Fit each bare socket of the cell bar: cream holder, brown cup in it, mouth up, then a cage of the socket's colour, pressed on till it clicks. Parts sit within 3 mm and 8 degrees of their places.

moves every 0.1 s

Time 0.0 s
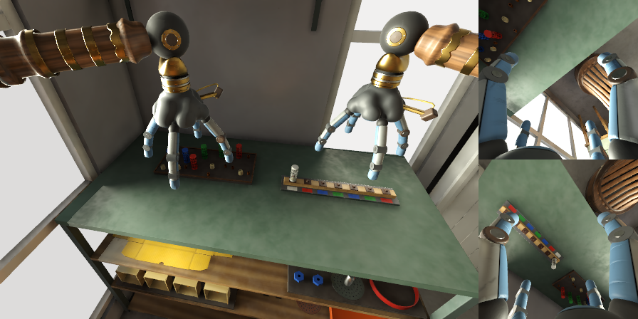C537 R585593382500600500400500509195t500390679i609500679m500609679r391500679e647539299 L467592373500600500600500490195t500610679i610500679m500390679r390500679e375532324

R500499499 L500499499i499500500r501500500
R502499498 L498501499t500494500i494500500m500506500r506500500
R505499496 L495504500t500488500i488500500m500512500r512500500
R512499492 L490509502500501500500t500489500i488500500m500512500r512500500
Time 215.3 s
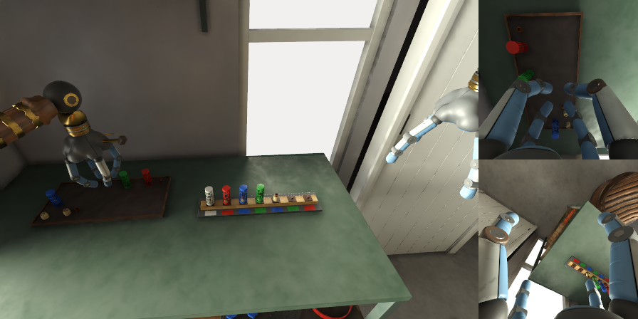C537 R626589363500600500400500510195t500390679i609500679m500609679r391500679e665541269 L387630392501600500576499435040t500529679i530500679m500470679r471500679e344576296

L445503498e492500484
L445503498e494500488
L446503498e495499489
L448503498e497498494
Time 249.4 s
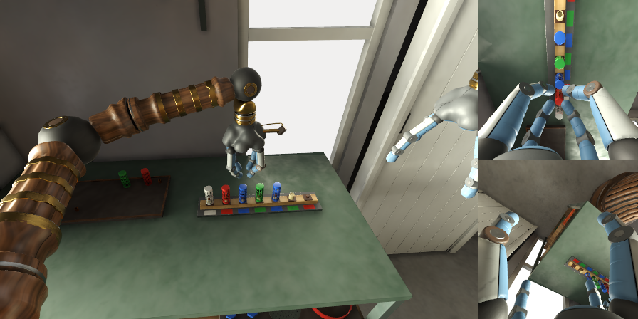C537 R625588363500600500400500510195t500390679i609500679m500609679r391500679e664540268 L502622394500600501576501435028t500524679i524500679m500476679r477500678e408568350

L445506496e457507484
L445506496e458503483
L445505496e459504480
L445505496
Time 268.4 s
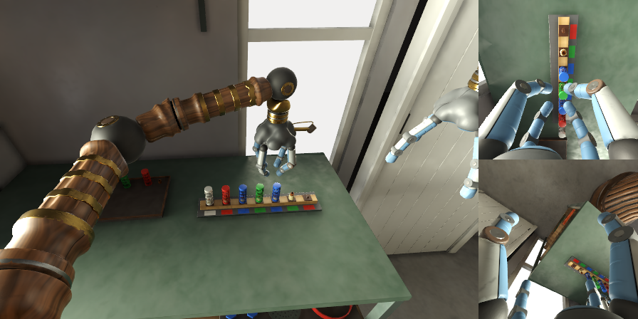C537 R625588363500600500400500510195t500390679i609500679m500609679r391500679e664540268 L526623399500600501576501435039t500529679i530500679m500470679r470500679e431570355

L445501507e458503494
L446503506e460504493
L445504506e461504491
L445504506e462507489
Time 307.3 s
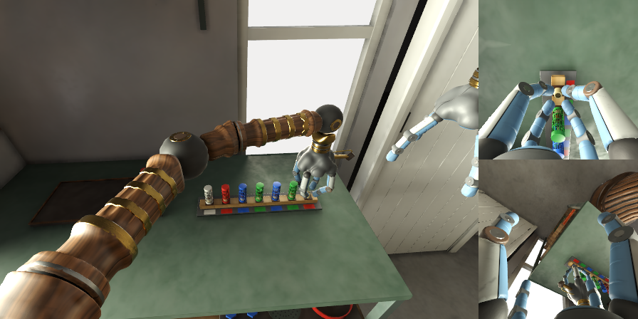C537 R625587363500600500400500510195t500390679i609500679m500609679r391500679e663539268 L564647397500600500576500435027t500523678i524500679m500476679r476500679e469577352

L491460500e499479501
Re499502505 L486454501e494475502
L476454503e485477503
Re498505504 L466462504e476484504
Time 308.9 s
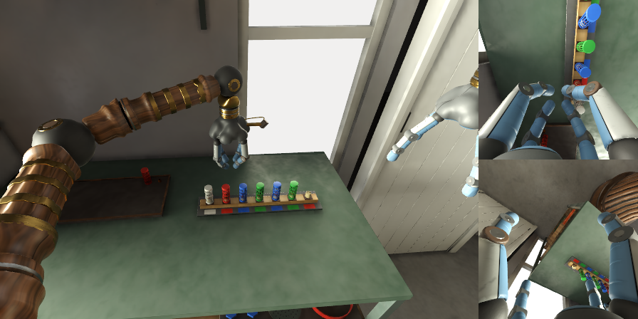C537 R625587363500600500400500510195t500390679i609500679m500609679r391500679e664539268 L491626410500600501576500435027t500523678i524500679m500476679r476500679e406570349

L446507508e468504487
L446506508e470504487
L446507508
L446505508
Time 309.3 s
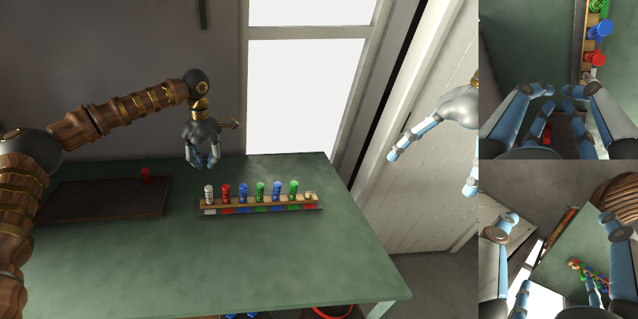C537 R625587363500600500400500510195t500390679i609500679m500609679r391500679e664539268 L467629413500600500576500435027t500523678i524500679m500476679r476500679e391571343

L445506508e475503486
L446506508e477502486
L446507508e478503486
L447508508e481504487
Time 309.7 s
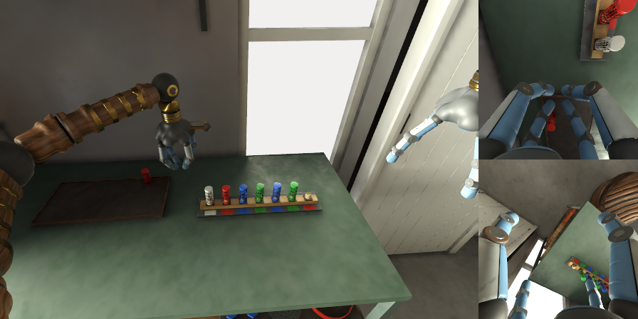C537 R626588363500600500400500510195t500390679i609500679m500609679r391500679e664540268 L447633417500600500576500435027t500523678i524500679m500476679r476500679e379574336

L452504507e485503489
L458502506e489501491
Re500501504 L466504504e492502494
L475504503
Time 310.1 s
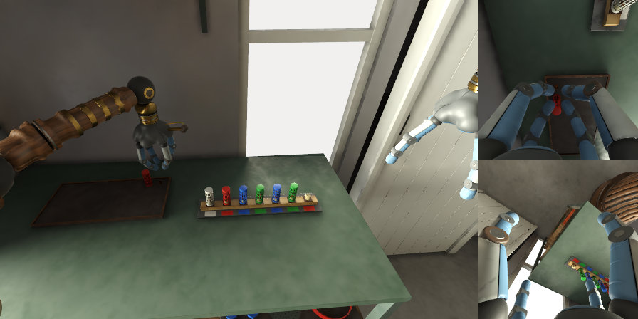C537 R626589363500600500400500510195t500390679i609500679m500609679r391500679e664540268 L426636421500600500576500435027t500523678i524500679m500476679r476500679e372575330

L484503502
L490498502
hold
L499499498
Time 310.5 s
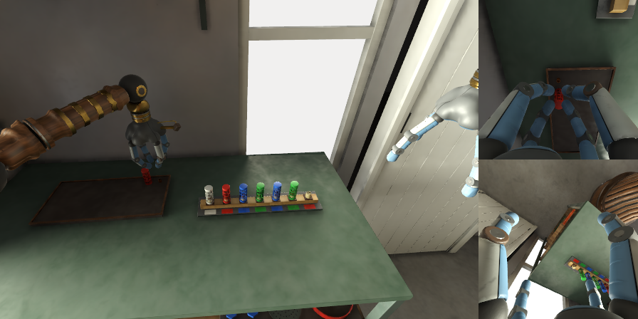C537 R626587363500600500400500510195t500390679i609500679m500609679r391500679e664539268 L420635421500600500576500435027t500523678i524500679m500476679r476500679e371574329

hold
hold
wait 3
L500499499
L501500499
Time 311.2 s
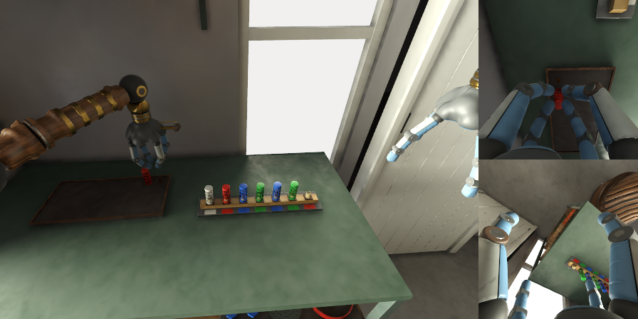C537 R626587363500600500400500510195t500390679i609500679m500609679r391500679e664539268 L421635421500600500576500435027t500523678i524500679m500476679r476500679e371574329

hold
hold
Lr501500500
L500502499t500499500i498500499m500502499r502500499
L500508499t500496498i493500497m500507497r507500497
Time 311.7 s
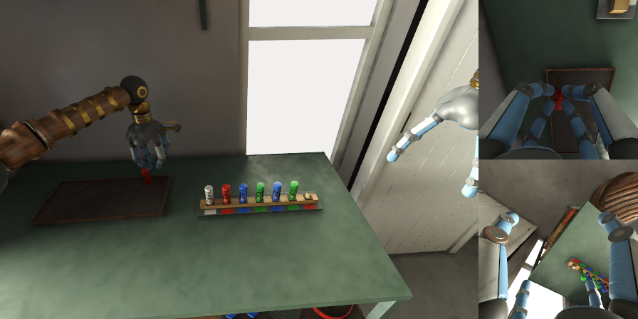C537 R626587363500600500400500510195t500390679i609500679m500609679r391500679e664539268 L421636421500600500576500435026t500523678i523500678m500477678r477500678e371575329

L500516499t500499500i499500500m500501500r502500500
L500523499t500497499i495500498m500505498r506500498
L500529499t500494498i491500496m500508496r509500496e503514501
L500532499t500501500i500501500m500499500r500500501e503514501
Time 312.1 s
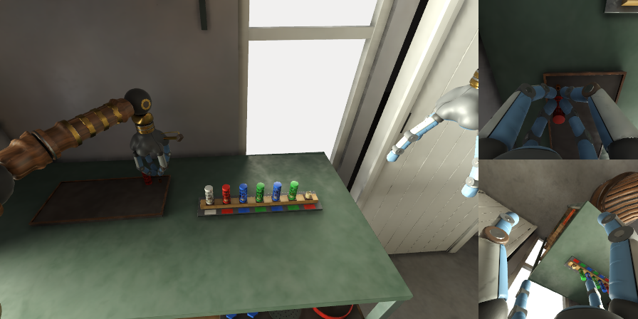C537 R626587363500600500400500510195t500390679i609500679m500609679r391500679e664539268 L421648421500600500576500435014t500517677i516500675m500484675r485500675e371580329

L499528499t500503502i504500503m500496503r495500503
L500522499
L500513499r496500501
L500508498
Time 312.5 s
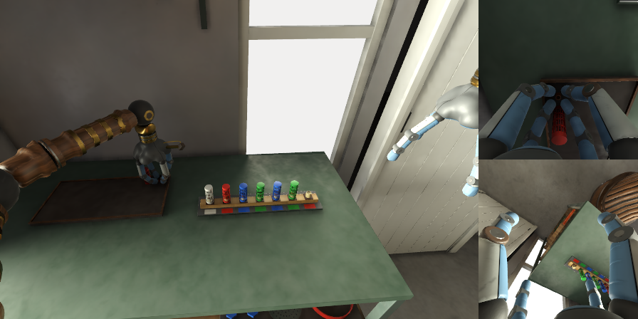C537 R626587363500600500400500510195t500390679i609500679m500609679r391500679e664539268 L421655421500600500576500435024t500522679i521500679m500478679r479500679e372585329

L499504499
hold
L500499499
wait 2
Lt500497500i497500500m500503500r502500500
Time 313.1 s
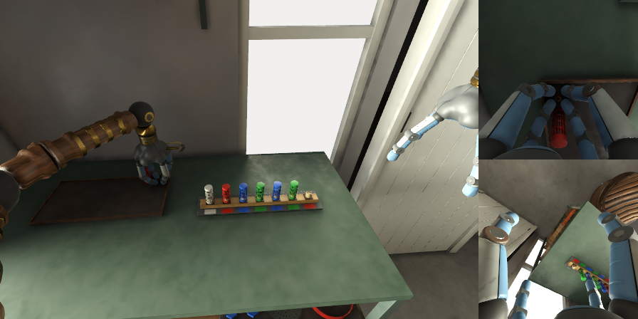C537 R626587363500600500400500510195t500390679i609500679m500609679r391500679e664539268 L421657421500600500576500435024t500522679i521500679m500478679r479500679e371585329

Lt500495500i494500500m500505500r505500500
Lt500495500m500505500
Lt500494500i494500500m500506500r505500500
Lt500495500i494500500m500506500r505500500
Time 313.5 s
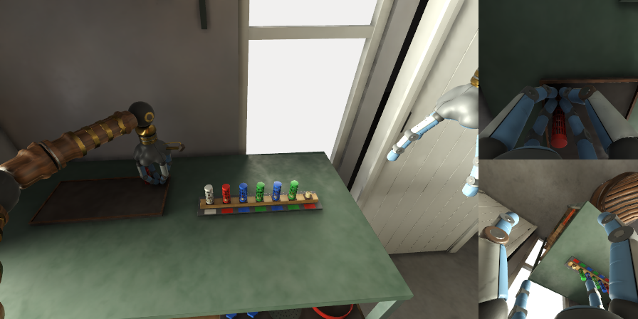C537 R626587363500600500400500510195t500390679i609500679m500609679r391500679e664539268 L421657421500600500576500435013t500516679i516500679m500483679r483500679e371585329

Lt500494500i494500500m500506500r505500500
Lt500498499i493500499m500502499r506500499
Lt500497497i494500496m500506496r505500497
Lt500494495i490500493m500510493r509500494
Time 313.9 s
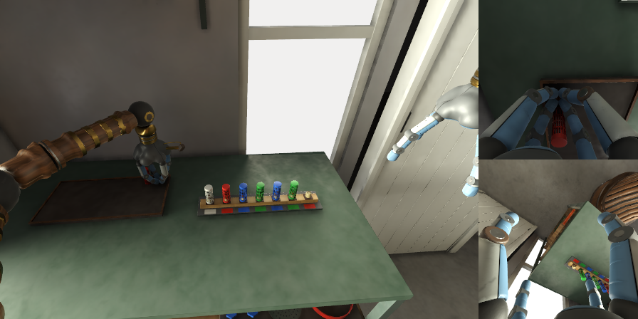C537 R626587363500600500400500510195t500390679i609500679m500609679r391500679e664539268 L421656421500600500576500435008t500514679i513500680m500486679r485500680e371585329

Lt500491495i487500491m500514492r512500492
Lm500512493
Li488500493
hold
hold
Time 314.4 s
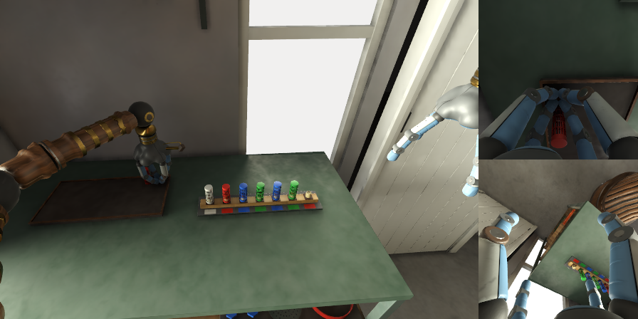C537 R626587363500600500400500510195t500390679i609500679m500609679r391500679e664539268 L421657421500600500576500435007t500513679i512500679m500487679r486500678e371585329

L500495499
L501490499
L508486498
L517484496
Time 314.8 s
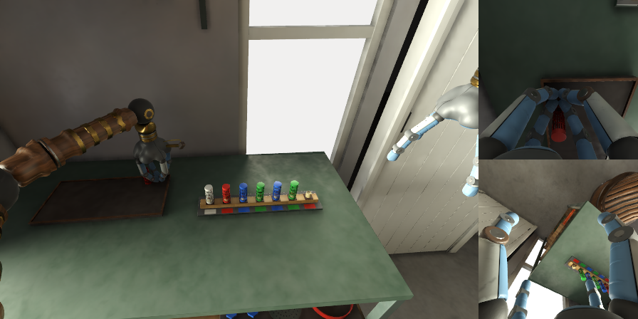C537 R626587363500600500400500510195t500390679i609500679m500609679r391500679e664539268 L423653421500600500576500435007t500513679i512500679m500487679r486500678e372584329

L529484494e512491510
L539486492e516492513
L547487491e520494516
L550489490e523497517
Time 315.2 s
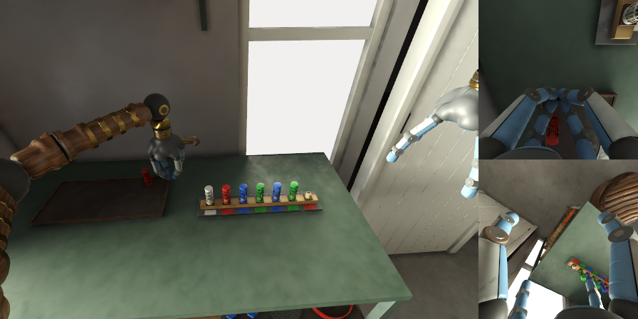C537 R626587363500600500400500510195t500390679i609500679m500609679r391500679e664539268 L439648418500600500576501435007t500513679i512500679m500487679r486500678e377581334

L551488490e525496517
L551489490e527497518
Re499502504 L551490490e529498518
L551489491e531497517
